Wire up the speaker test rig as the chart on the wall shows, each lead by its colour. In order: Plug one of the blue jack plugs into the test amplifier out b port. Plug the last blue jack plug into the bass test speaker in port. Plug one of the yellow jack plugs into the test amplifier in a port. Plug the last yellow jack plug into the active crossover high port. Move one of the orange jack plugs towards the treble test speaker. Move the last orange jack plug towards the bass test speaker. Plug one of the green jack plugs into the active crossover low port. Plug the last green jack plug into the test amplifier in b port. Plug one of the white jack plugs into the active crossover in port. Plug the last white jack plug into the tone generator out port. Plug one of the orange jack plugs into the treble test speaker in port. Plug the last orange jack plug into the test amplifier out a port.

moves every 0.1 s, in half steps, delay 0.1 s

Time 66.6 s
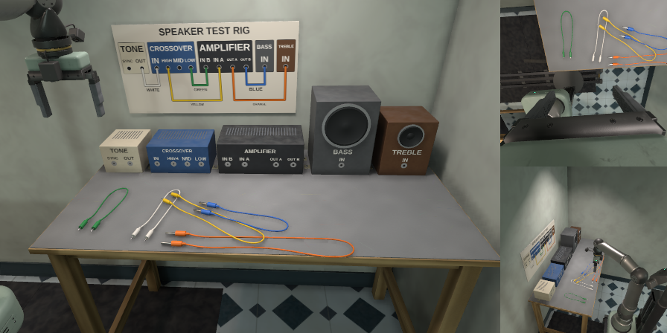C529 R400565427500600500600500497110e338512362

hold
B500497500
B500488500
B499476500
B499465500
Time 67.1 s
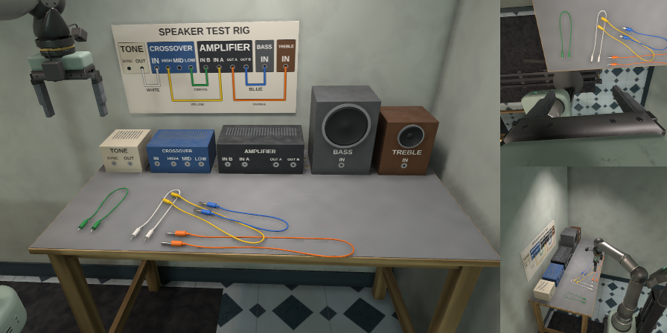C529 R405565427500600500600500497110e343512361

B499456500
B498448500
B498441500
B498437500
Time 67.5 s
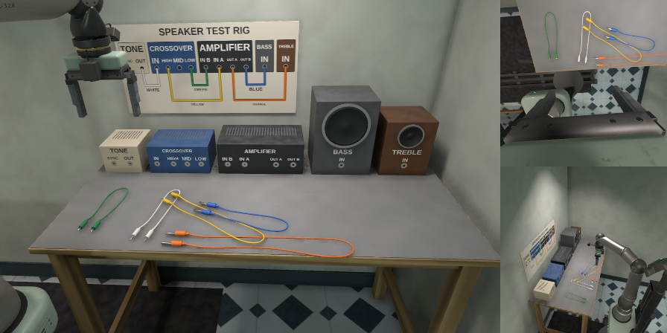C529 R427565426500600500600500497110e365512360

B498435500
B498435500
B498438500
B499443500
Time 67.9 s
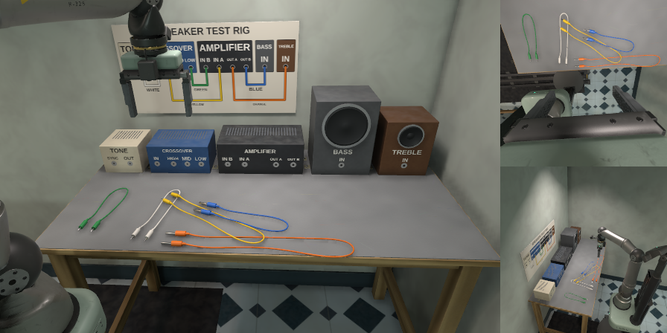C529 R456565424500600500600500497110e394512358

B499449500
B498458500
B499467500
hold
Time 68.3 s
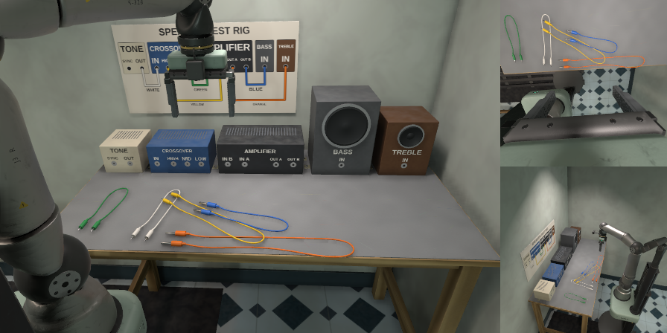C529 R475565423500600500600500497110e413512357

hold
hold
hold
hold
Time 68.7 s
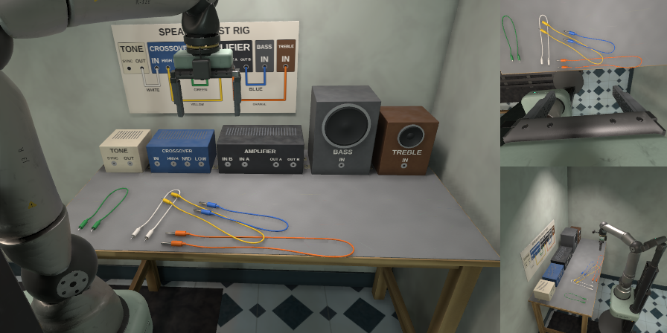C529 R476565423500600500600500497110e413512357

hold
R500502500
R500512500e500512500
R500528500e500530500
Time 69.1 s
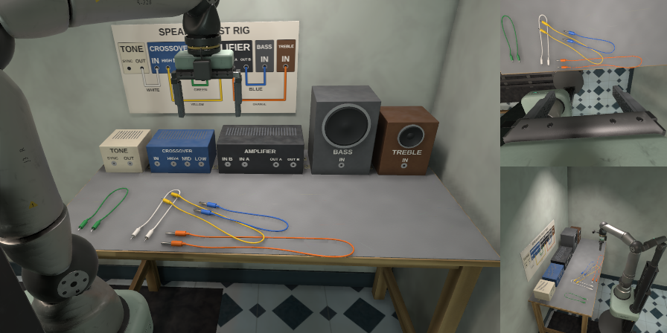C529 R475566423500600500600500497110e413513357

R500542500e500542500
R500550500e500544500
R500552500e500542500
R500546500e500540500
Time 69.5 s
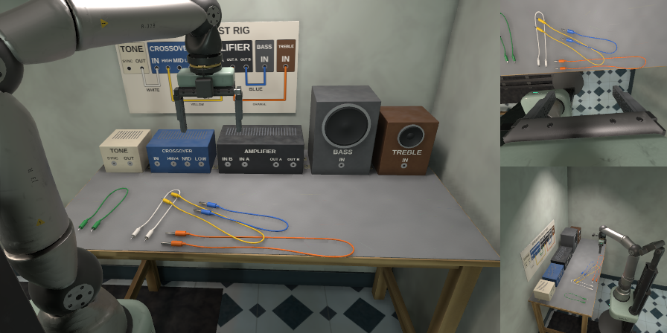C529 R476577423500600500600500497110e413523357

R500540500e500540500
R500536500e500540500
R500528500e500540500
Re502524501
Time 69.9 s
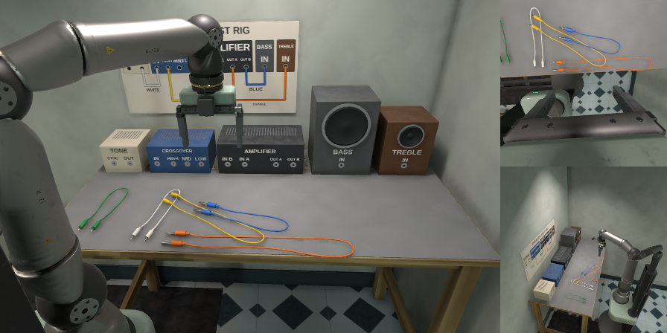C529 R476584423500600500600500497110e413531357

hold
hold
hold
hold
R498512506503494499460
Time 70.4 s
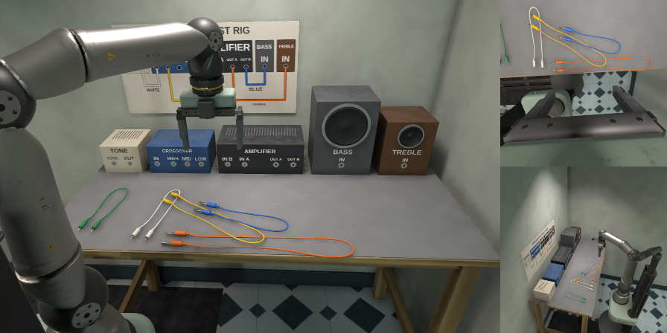C529 R476585423500600500600500497110e414532357

R496526514507486500460
R492546528512472500460
R487568539517460504460
R480590554522448507460
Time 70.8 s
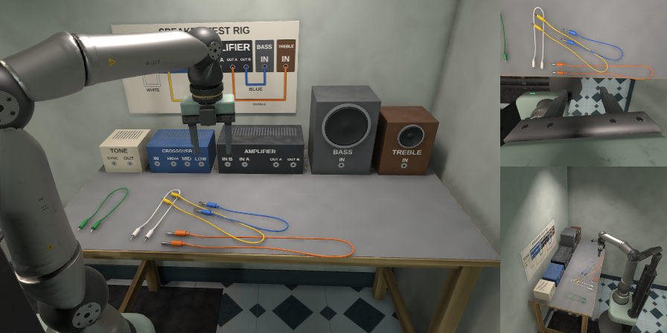C529 R474592427499600507599500513048e414532357

R477602561526438507500
R475610565527434510500
R474612564526434514500
R473612561524434518500
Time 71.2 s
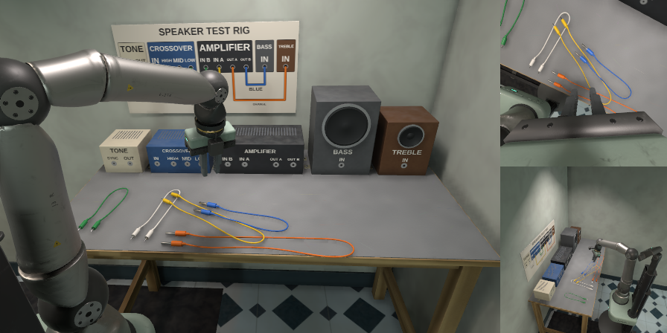C529 R469615440485597521583501556022e421533365

R471608557520436520500
R475594550516444520500
R481576540514454516500
R487552525509468513500
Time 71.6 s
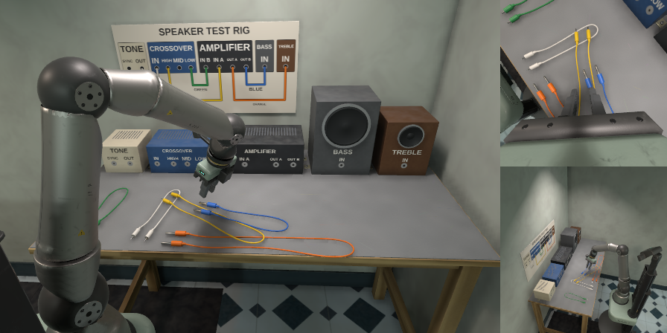C529 R463637452461590521550501587022e436539383

R490530515505482508500
R495514508502492504500
hold
hold
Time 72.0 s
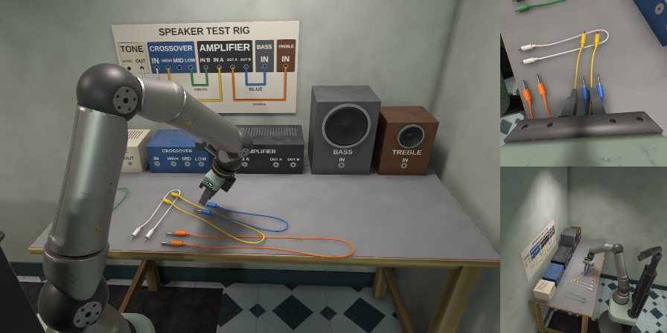C529 R461643455454587519538501592022e441541387

hold
R500506500500498500496
R500512500500496500500
R500524500500492500500
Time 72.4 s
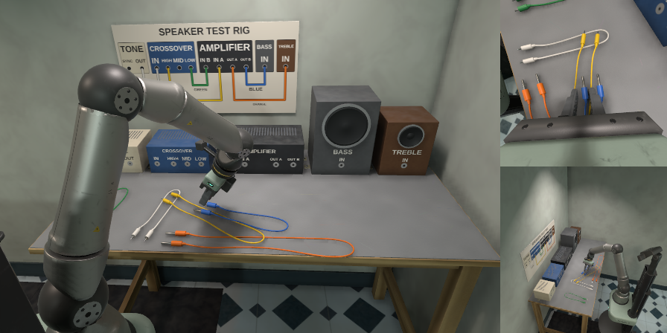C529 R461644455454587518538501593018e441541388

R500534500500492500500
R499540502500494500500
R500538500
R500528500
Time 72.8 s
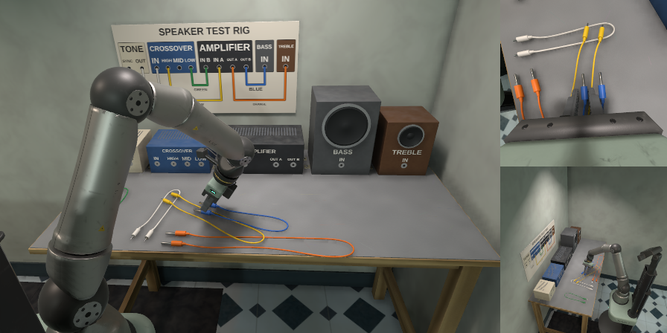C529 R461651455453587516533500594018e445544392

R500518500
hold
hold
R500506500500500500482
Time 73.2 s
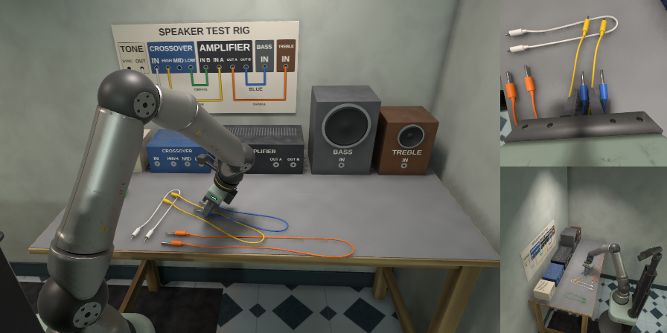C529 R461654455453587516533500594018e446545392

hold
hold
hold
R499502497
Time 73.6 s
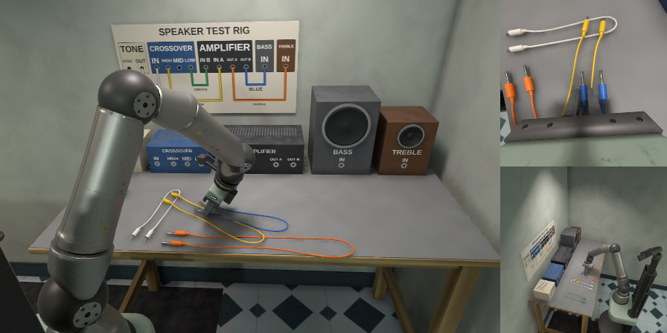C529 R462654455453586517533499594014e446545392

R498494496
R498478496
R500460500
R502458501
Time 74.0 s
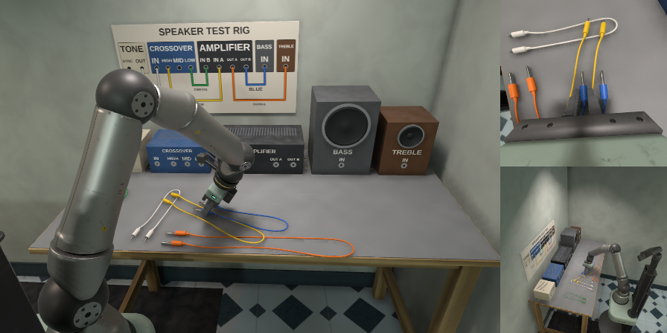C529 R461651455453587516533500594014e444543390

R500468500
R500480500
hold
hold
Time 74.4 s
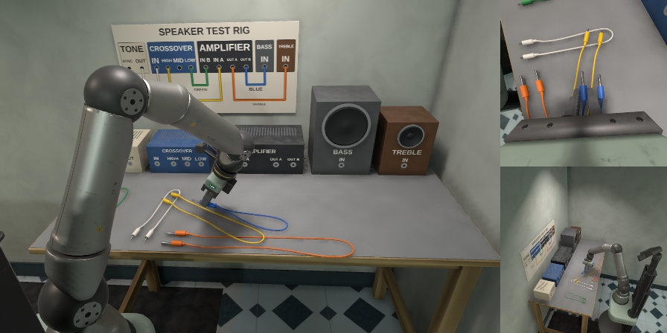C529 R461644455453587516533500594014e442542388

hold
hold
R508498505500502500500
R523494512500508500500
R545490522500516500500
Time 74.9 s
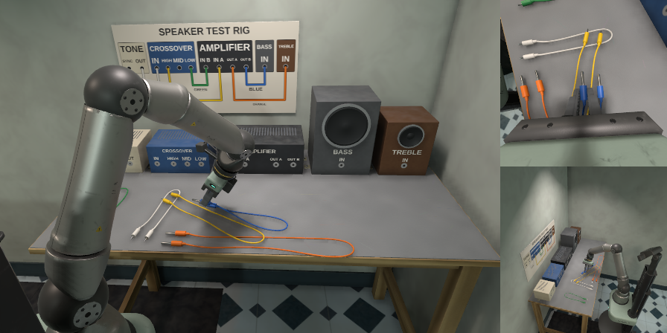C529 R463644456453587517534500594014e443542389

R568486531500524500500
R592484542500536500500
R607484552500546500500
R615488554501552498500
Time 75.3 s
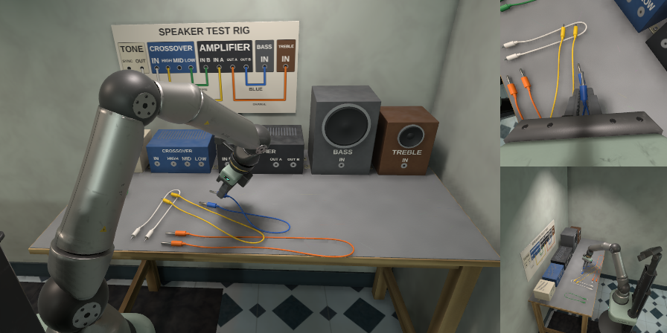C529 R479641464458587527554501584014e450547393

R618494554501554498500
R619496555501554498500
R619500555501554498500
R616502553501554498500
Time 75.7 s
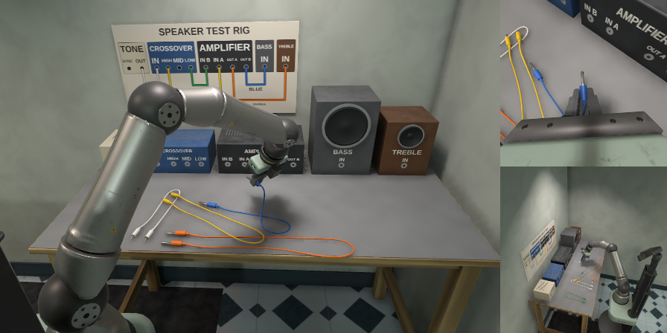C529 R505639476472587541583501556014e458555400

R606506549501554498500
R587514539501554498500
R566520530501552498500
R542524524501544498500
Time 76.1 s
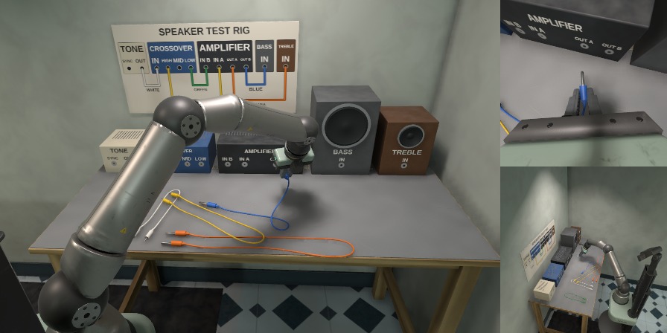C529 R526642485490587549598500519014e463562406

R522526521500536500500
R511518524500524500500
R504512527500514500500
R500506522
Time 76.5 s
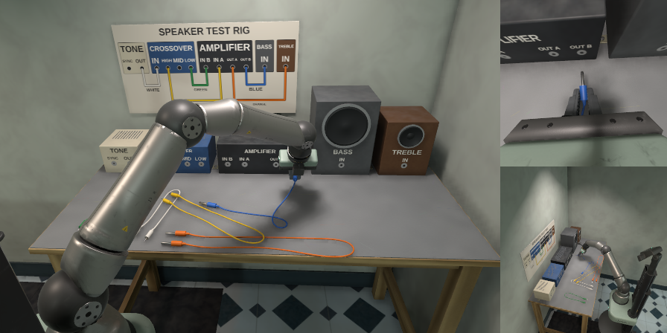C529 R531646491501587550600501496014e462565411

R500500514501502498500
R500500507
hold
hold
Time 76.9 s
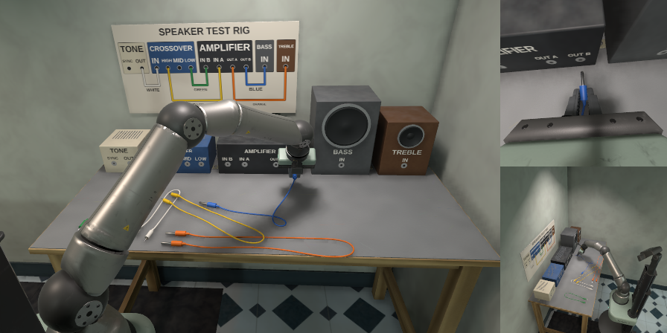C529 R531646493503587550600500494014e462566412

hold
hold
hold
hold
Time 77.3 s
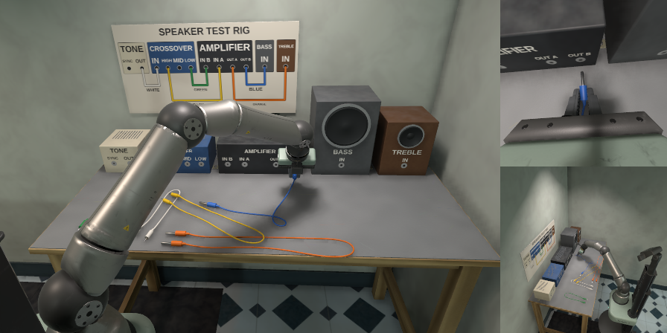C529 R531646493503587550600500494014e462566412

hold
hold
hold
hold
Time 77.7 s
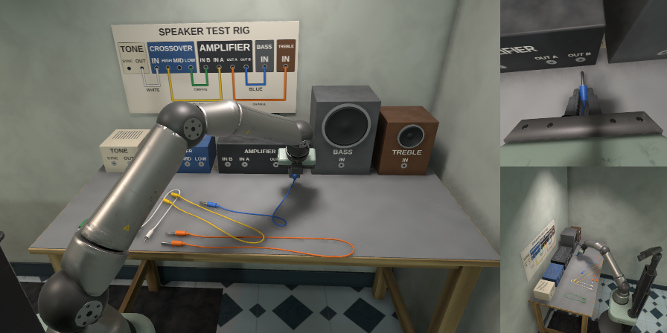C529 R531646493503587550600500494014e462566412

R499498509
R500494519
R499496523
R502498520
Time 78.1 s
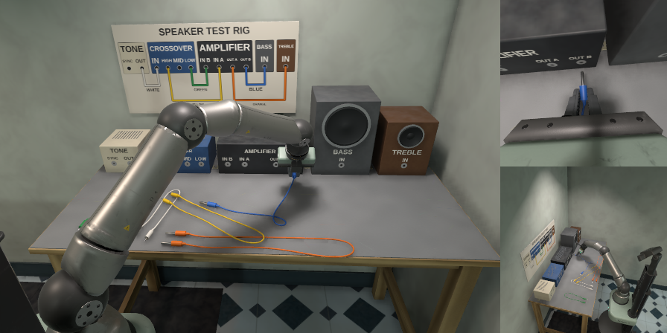C529 R531646496503587550600500494014e462567414

R501500517
R500500514
R500500514
R499500516
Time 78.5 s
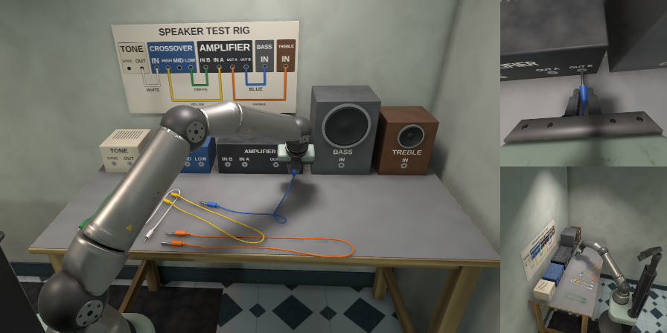C529 R531646500503587550600500494014e463570415

R500500512
hold
R500500500
hold
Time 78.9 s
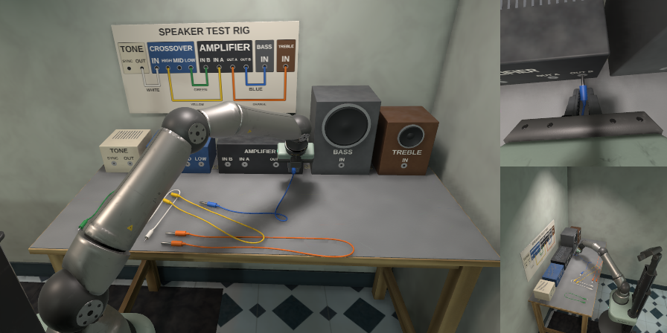C529 R531646501503587550600500494014e463571416

R501500503
R501500510
R500500522
R501500529
R501500532
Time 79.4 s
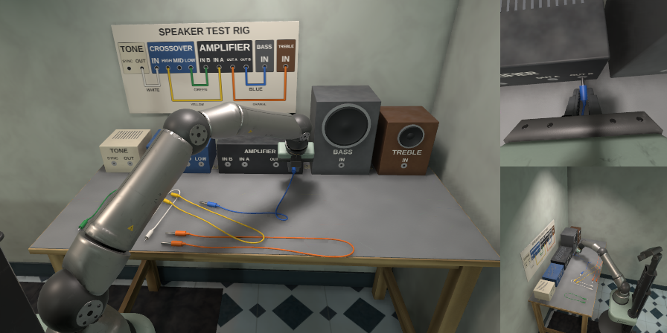C529 R532646504503587549600500494014e463573418

R502500534
R502500534
hold
hold
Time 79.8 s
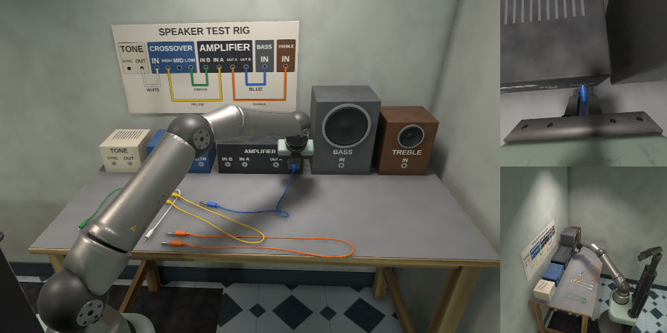C529 R532646507503588548600500494014e464576420

R498500506
R498500499
hold
hold
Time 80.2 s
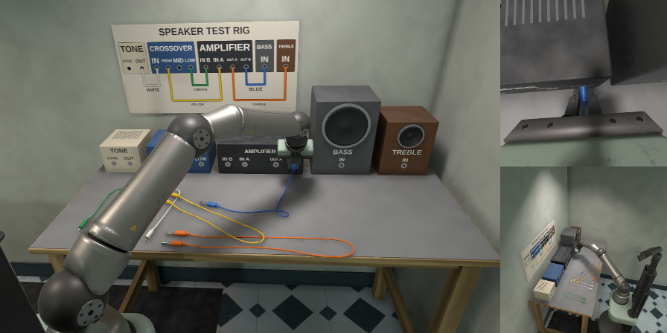C529 R532646507503587550600500494014e464575419

R498500499500498500512
hold
hold
hold
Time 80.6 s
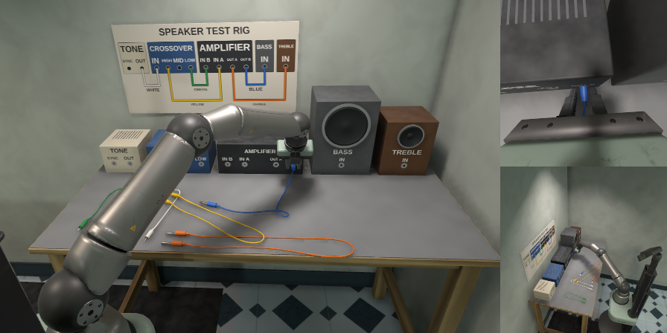C529 R531646507503587550600500495026e464575419

R501498498
R500492496
R501484491
R498474485
R491466477500496500500
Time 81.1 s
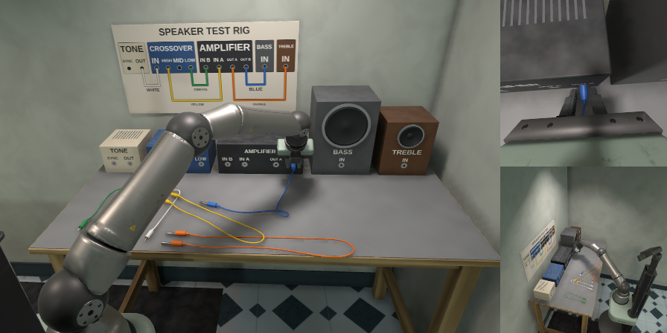C529 R532643506503587550600500495026e463572418

R473470471499488502500
R454478464499478502500
R428488457500462500500
R406496450500450500497
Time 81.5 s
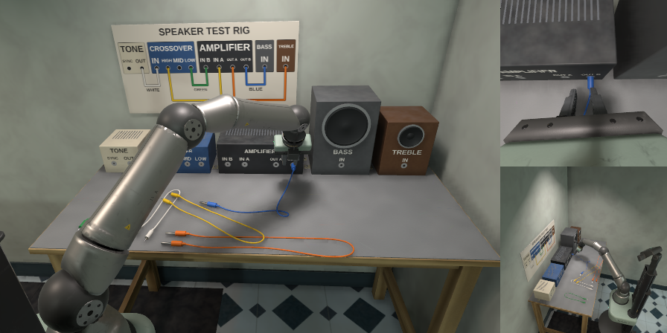C529 R524638498497587550600500507026e459563410

R392500443500444500500
R384500436499440502500
R381500434499436502500e468458461
R381504434499436502500e467464467
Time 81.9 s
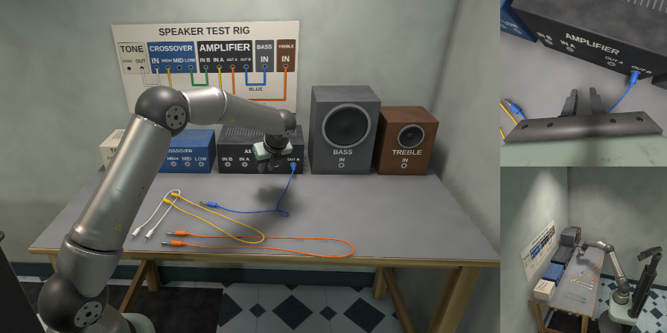C529 R500637485476587544588499548023e453552400

R379510433499436502500
R387516432499438502500
R402520442499446502500
R421522452497456501500
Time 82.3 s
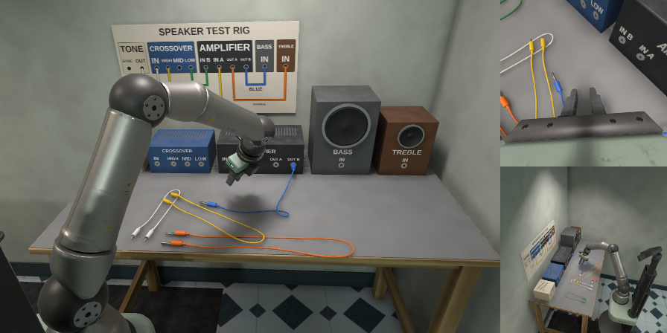C529 R475640471459587529557499582023e447546393

R446518466497470501500
R467510481499482502500
R485504490500490500500
hold
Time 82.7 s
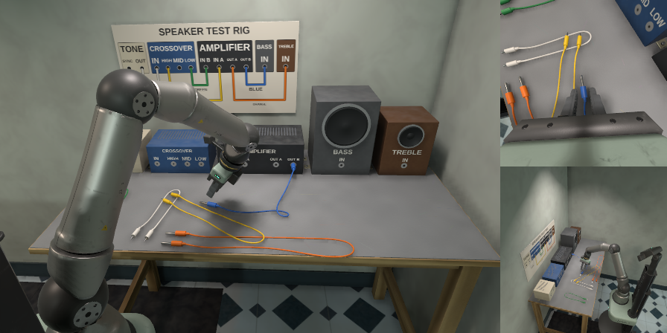C529 R465643464454587520539500592023e445544392

hold
hold
R499506502500498500495
R499512502
R501524503500496500500
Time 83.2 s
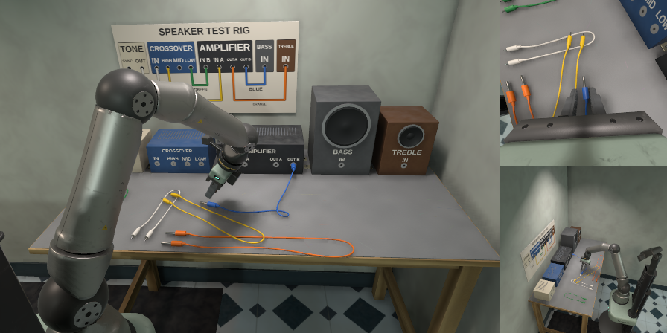C529 R465644464454587519537500593018e445545393

R501534503500494500500
R501538503
R500536500500498500500
R500528500
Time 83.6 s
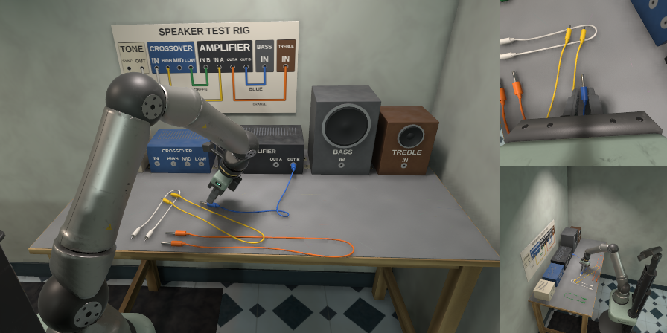C529 R465651465453587517535500594018e448548396

R500516500
R500506500
R500502500500500500482
hold
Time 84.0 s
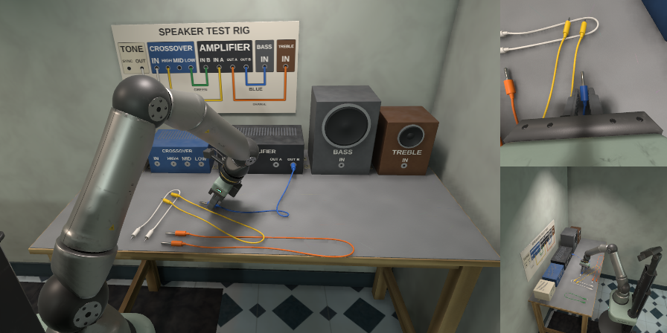C529 R465654465453587517534500594018e449548397

hold
hold
R500498500
R500492500
R502484501
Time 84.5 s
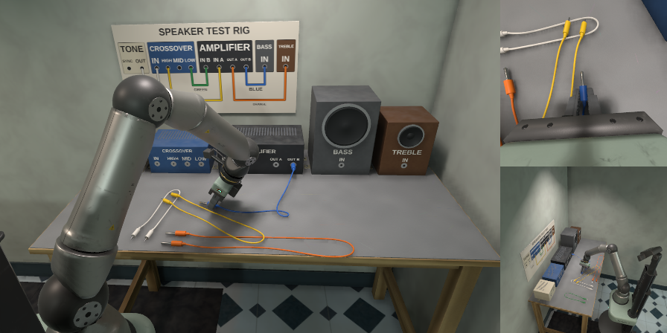C529 R465654465453587517534500594014e449548397

R506468502
R516454505500502500500
R538450510503510499500
R564456515507516497500
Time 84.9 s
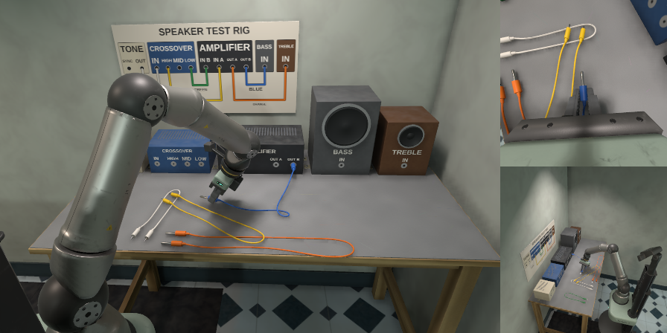C529 R467646466454587518536499593014e448547395

R593470521510524495500
R615484528514532493500
R627494531515538491500
R633498530516540489500
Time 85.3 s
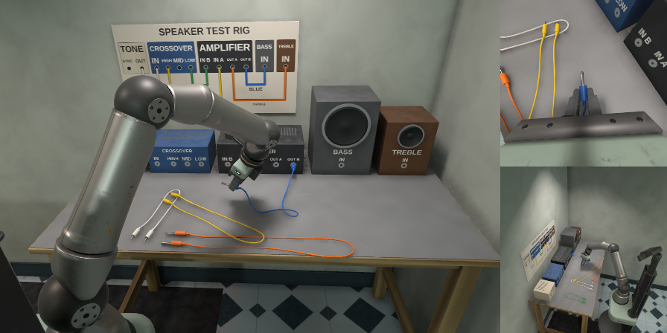C529 R489640471463586534554490584014e454550394

R634500531516542486500
R637500531515542484500
R635500529514542483500e531530518
R638500529514542483500e531534522
